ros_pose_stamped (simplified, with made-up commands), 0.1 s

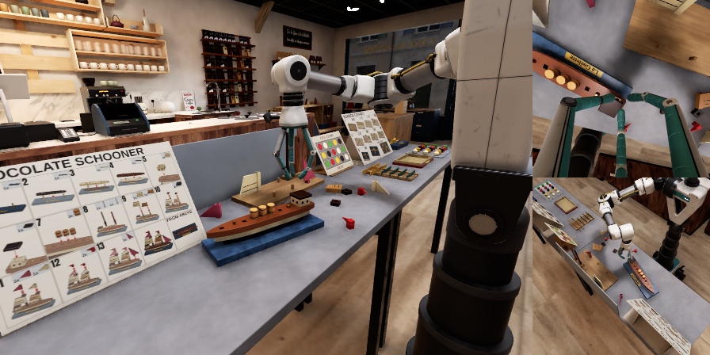R 462 -84 149, 0 -2 -100, -23 -97 2, 27, tips 0 -20 199, 17 10 199, -17 10 199. Base. Camera -14 533 386, 66 -69 -30, -73 -68 -3
pose: {position: {x: 0.4622, y: -0.0840, z: 0.1490}, orientation: {x: 0.993, y: -0.116, z: 0.000, w: 0.009}}
gripper: {position: 0.0274}
thumb: {thumb_x: 0.0000, thumb_y: -0.0202, thumb_z: 0.1994}
index: {index_x: 0.0173, index_y: 0.0103, index_z: 0.1993}
middle: {middle_x: -0.0173, middle_y: 0.0100, middle_z: 0.1993}
base: {forward: 0.0000, left: 0.0000, turn_left: 0.000}

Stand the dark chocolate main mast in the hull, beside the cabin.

pose: {position: {x: 0.4624, y: -0.0879, z: 0.1484}, orientation: {x: 0.993, y: -0.117, z: 0.000, w: 0.008}}
gripper: {position: 0.0277}
thumb: {thumb_x: 0.0000, thumb_y: -0.0200, thumb_z: 0.1994}
index: {index_x: 0.0170, index_y: 0.0099, index_z: 0.1992}
middle: {middle_x: -0.0170, middle_y: 0.0100, middle_z: 0.1994}
base: {forward: 0.0000, left: -0.0011, turn_left: 0.000}
